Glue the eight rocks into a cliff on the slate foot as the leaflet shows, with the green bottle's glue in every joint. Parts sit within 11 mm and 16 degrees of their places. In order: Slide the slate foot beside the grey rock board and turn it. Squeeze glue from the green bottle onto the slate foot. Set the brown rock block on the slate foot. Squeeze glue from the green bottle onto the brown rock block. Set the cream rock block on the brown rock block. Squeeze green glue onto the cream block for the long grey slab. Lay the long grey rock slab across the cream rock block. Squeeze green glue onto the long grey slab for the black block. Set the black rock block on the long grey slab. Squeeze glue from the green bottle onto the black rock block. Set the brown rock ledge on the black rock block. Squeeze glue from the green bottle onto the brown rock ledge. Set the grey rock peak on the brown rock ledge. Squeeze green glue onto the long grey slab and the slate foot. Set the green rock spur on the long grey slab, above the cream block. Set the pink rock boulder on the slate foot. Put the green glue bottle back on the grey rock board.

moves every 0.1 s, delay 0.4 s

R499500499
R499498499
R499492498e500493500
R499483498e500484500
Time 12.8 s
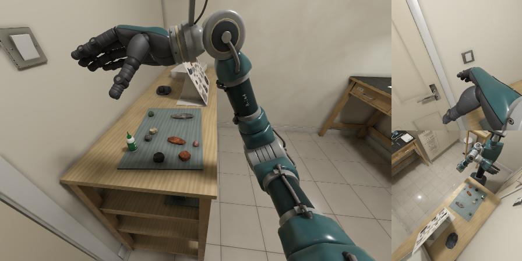C538 R458518314432549446428470563096t515488623i521606624m504606625r487607622l472604602e548576321 E488537

R499477498e500478500
R499474499e500476501
R499478499e500479500
R499480498e500481500
R499482498e500483499
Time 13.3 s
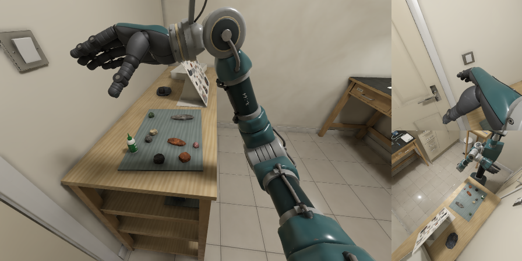C538 R458517314432549445428470563096t515488623i521606624m504606625r487607622l472604602e548575321 E488537

R499479498e500480500
R499480499e501481500
R499481499e501482500
R499483499e500484499
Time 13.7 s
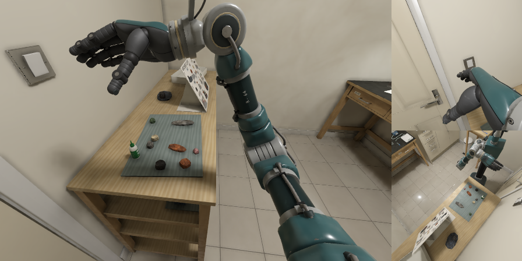C538 R458516314432549445428470563096t515488623i521606624m504606625r487607622l472604602e547574321 E488537

R499486498e501486498
R499492498
hold
hold
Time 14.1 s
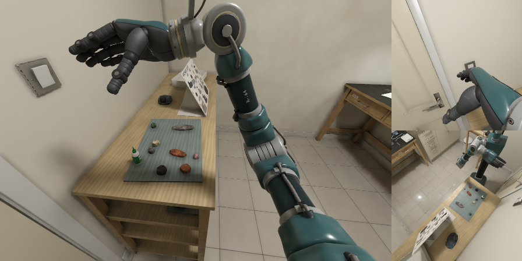C538 R458516314432549445428470563096t515488623i521606624m504606625r487607622l472604602e548574321 E488537

hold
hold
hold
R499499498
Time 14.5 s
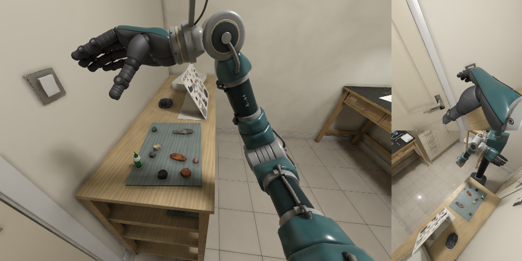C537 R458518314432549446428470563096t515488623i521606624m504606625r487607622l472604602e548576321 E488537

R500499498498500500500
R501498497496499501500e504501499
R502496496493499502500
R503495495489499502500e509500499
R504494494486499503500e512501498
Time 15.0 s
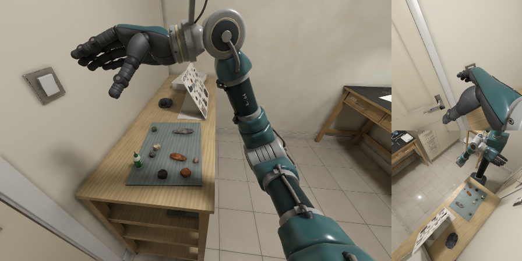C538 R458518314432549445428470563096t515488623i521606624m504606625r487607622l472604602e548576321 E488537

R506492494484498503500e514503497
R507490495480497504500e514502497
R509489495477497504500e517504496
R511487497474497504500e517502496
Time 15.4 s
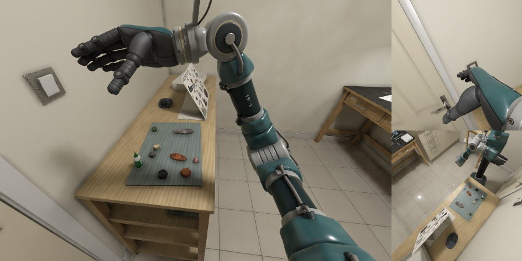C538 R459516312431539439428476565096t515488623i521606624m504606625r487607622l472604602e550576321 E488537

R513485498470496504500e519502495
R514485500467495504500e523504493
R516483503464495504500e524503492
R518482507461494504500e524503491
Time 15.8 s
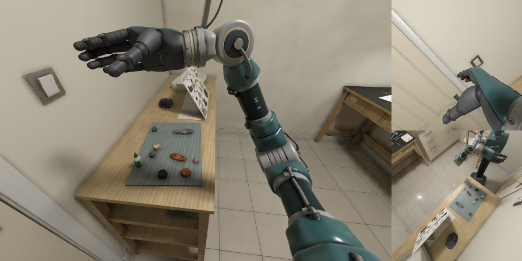C538 R463511310432514428427493568096t515488623i521606624m504606625r487607622l472604602e556577319 E488537

R520482511458493505500e525503490
R522483517455493505500e527503488
R524485522452492505500e526503487
R526487527450491506500e528501485
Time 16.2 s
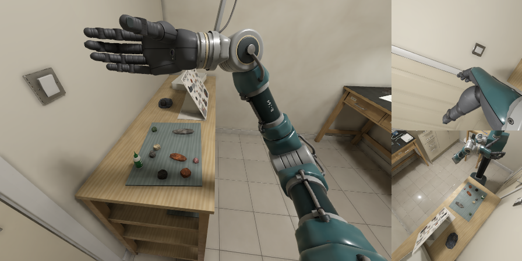C538 R470502312438472427422522558096t515488623i521606624m504606625r487607622l472604602e565578317 E488537

R527491532449491507500
R528495536448490508500
R529501539447489510500
R531507541446489512500
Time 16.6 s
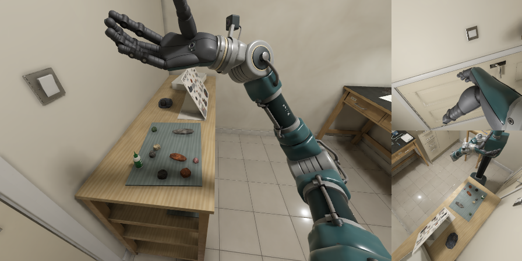C538 R481494321448426457415546524096t515488623i521606624m504606625r487607622l472604602e577578312 E488537

R532513541446489514500
R532517539447489517500
R533522538449489519500
R533525535451490521500
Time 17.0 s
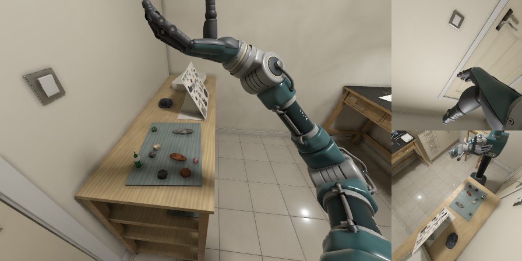C538 R494492341461410518409535477096t515488623i521606624m504606625r487607622l472604602e588579305 E488537

R534528531452491524500
R535530527454492526500e515505480
R536532524456493528500e516502479
R538532522458496531500e517499478
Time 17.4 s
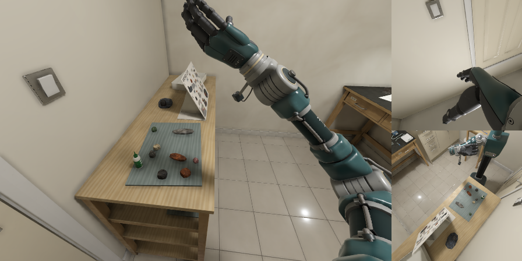C537 R509502361472440575413482454096t515488623i521606624m504606625r487607622l472604602e598579297 E488537

R540533519459498532500e516499477
R542534516462501533500e516496476
R545534513464505534500e517493475
R548533510467508535500e517491474
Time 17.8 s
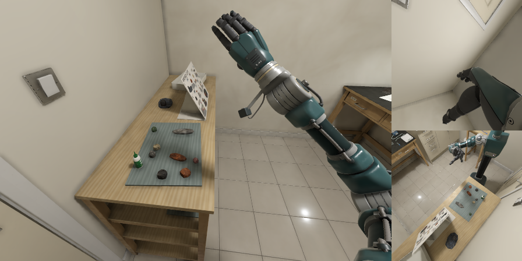C537 R525517374476491597437426478096t515488623i521606624m504606625r487607622l472604602e605580288 E488537

R551531506470511534500e516486474
R552529503473515533500e515482475
R550526500476517531500e513478478
R547522497479518529500e511478480
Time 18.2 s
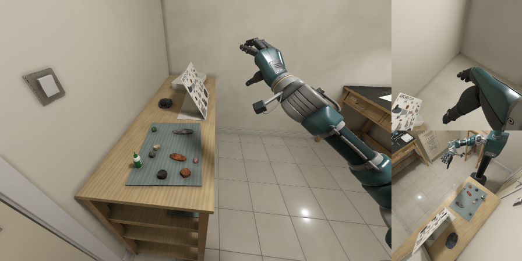C537 R544534381472533590481406528096t515488623i521606624m504606625r487607622l472604602e611578278 E488537

R542518495483519527500e509475483
R537515493486520525500e507474486
R531511492488520522500e505474489
R526509492490519520500e502474494
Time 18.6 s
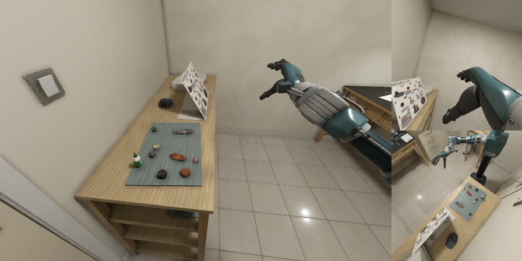C537 R566547383469552580533428560096t515488623i521606624m504606625r487607622l472604602e618571268 E488537

R521507492492518518500e500475496
R516506492494517516500e499477499
R512504492495516514500e499480500
R509504493496515512500e498483502
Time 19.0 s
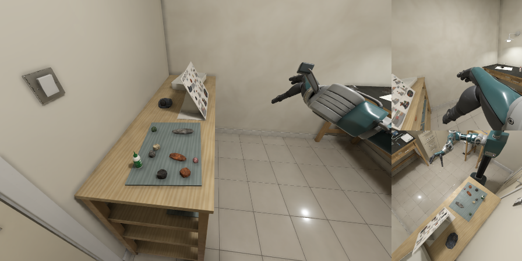C537 R582554380471557577572460557096t515488623i521606624m504606625r487607622l472604602e621561262 E488537

R507503494497514510500e497484504
R505501494498512508500
R503501494499510507500
R502501495499509506500
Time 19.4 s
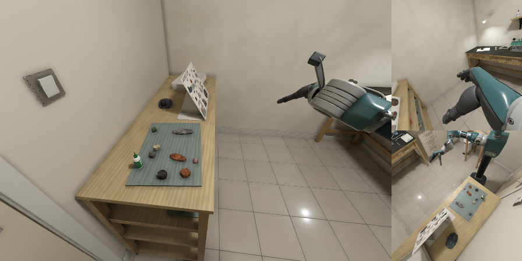C537 R589557377477558578591483539096t515488623i521606624m504606625r487607622l472604602e621551261 E488537

R501501496499507504500e498494503
R500501497499505503500e499499503
R500501498500503502500
hold
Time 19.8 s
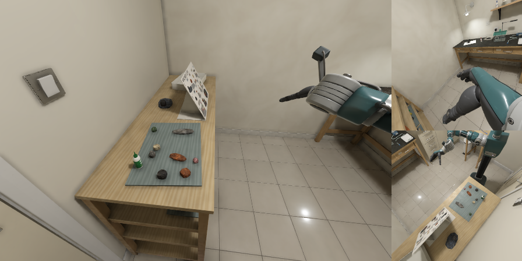C537 R592558375484557580597496523096t515488623i521606624m504606625r487607622l472604602e620544262 E488537

R499499498500501500500
hold
hold
hold
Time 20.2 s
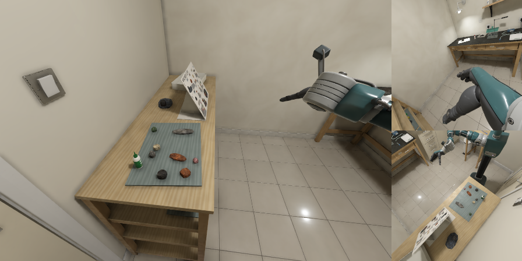C537 R593559375487557581599500516096t515488623i521606624m504606625r487607622l472604602e619542263 E488537

hold
hold
R498499498
R498498498
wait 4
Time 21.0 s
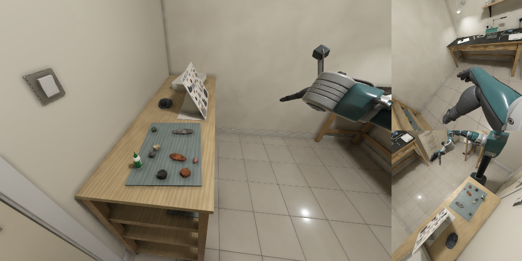C537 R593559374487558581599500515096t515488623i521606624m504606625r487607622l472604602e619541263 E488537

B500498503
B499494508
B498490514
B497487518
B497484523
R499499498 B496480527
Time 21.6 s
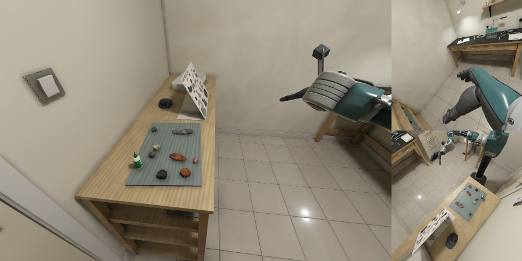C537 R593558374487558581599500515096t515488623i521606624m504606625r487607622l472604602e619541264 E488537

B496477532
B496474536
B495472540
B495469544
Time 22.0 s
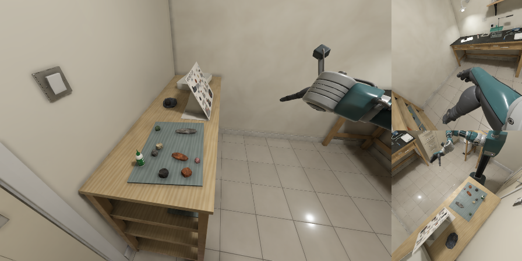C537 R593558374487558581599500515096t515488623i521606624m504606625r487607622l472604602e619541264 E488537

B494466548
B494463552
B494460555
B494458558
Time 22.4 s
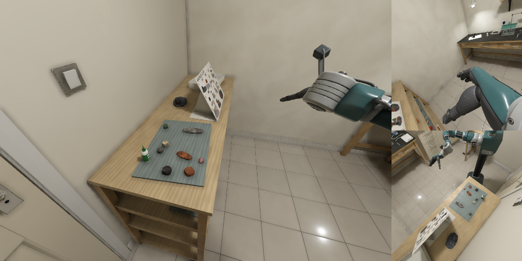C537 R593558374487558581599500515096t515488623i521606624m504606625r487607622l472604602e619542263 E488537

B493456561
B493454564
B493453566
B493451568
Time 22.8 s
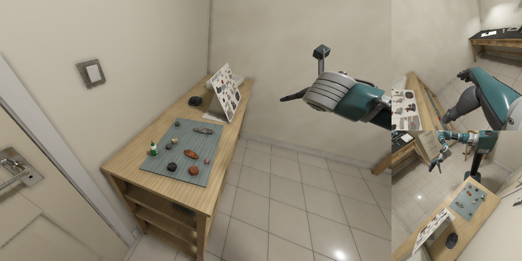C537 R593558374487558581599500515096t515488623i521606624m504606625r487607622l472604602e619542264 E488537

B493450570
B493448572
B493448573
B492447574
